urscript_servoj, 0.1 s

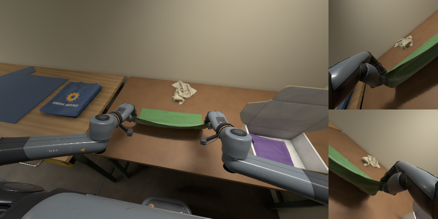R joints 25 74 -64 138 -10 -63 90, 486 -148 140, 35 3 -94, 93 9 35, 0, tips 16 42 124, 24 53 126, 6 50 126, -13 47 121. L joints 11 90 -52 139 -11 -48 97, 477 226 135, 33 -3 -94, -94 7 -33, 0, tips 16 -37 124, 24 -52 125, 6 -50 126, -13 -48 121. Torso joints 713. Base. Head 9 49. Camera 127 12 625, 65 10 -75, 15 -99 0
servoj([0.4382, 1.2954, -1.1197, 2.4170, -0.1697, -1.0925, 1.5692]) # right
rq_move(255) # right
set_thumb([0.016, 0.042, 0.124]) # right
set_index([0.024, 0.053, 0.126]) # right
set_middle([0.006, 0.050, 0.126]) # right
set_ring([-0.013, 0.047, 0.121]) # right
servoj([0.1841, 1.5724, -0.9052, 2.4192, -0.1947, -0.8329, 1.6920]) # left
rq_move(255) # left
set_thumb([0.016, -0.037, 0.124]) # left
set_index([0.024, -0.052, 0.125]) # left
set_middle([0.006, -0.050, 0.126]) # left
set_ring([-0.013, -0.048, 0.121]) # left
set_torso([0.713])
set_base([0.000, 0.000, 0.0000])
set_head([0.1508, 0.8517])

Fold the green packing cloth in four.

servoj([0.4604, 1.2911, -1.1132, 2.4045, -0.1092, -1.0842, 1.5504]) # right
set_thumb([0.020, 0.063, 0.116]) # right
set_index([0.023, 0.039, 0.120]) # right
set_middle([0.006, 0.042, 0.121]) # right
set_ring([-0.012, 0.047, 0.121]) # right
servoj([0.2203, 1.5606, -0.9151, 2.4088, -0.1260, -0.8300, 1.6519]) # left
rq_move(254) # left
set_thumb([0.019, -0.058, 0.116]) # left
set_index([0.023, -0.038, 0.119]) # left
set_middle([0.006, -0.043, 0.122]) # left
set_base([0.000, 0.000, 0.0002])
